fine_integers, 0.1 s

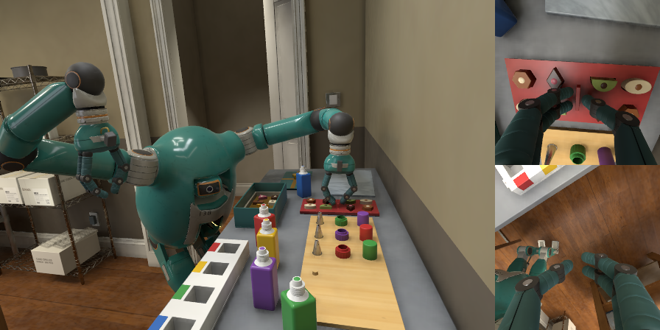R 332 -410 196, 0 0 -100, 11 -99 0, 12, tips 0 -15 145, 12 14 146, -12 14 147. L 548 185 31, -4 -3 -100, 86 51 -5, 12, tips 0 15 145, 12 -14 146, -12 -14 146. Base. Camera 1017 -602 378, -72 65 -23, 68 73 -9
33174,-41004,19610,31351,1658,62,1196,0,-1506,14495,1151,1379,14617,-1151,1420,14667,54828,18525,3056,-15365,-27167,721,1190,0,1488,14492,1152,-1397,14642,-1152,-1428,14646,0,0,0

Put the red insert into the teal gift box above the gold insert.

33170,-41012,19621,31351,1654,66,1160,0,-1513,14492,1152,1389,14612,-1152,1440,14676,54819,18508,3006,-15374,-27170,713,1081,0,1342,14492,1151,-1203,14646,-1152,-1238,14647,10,-12,0
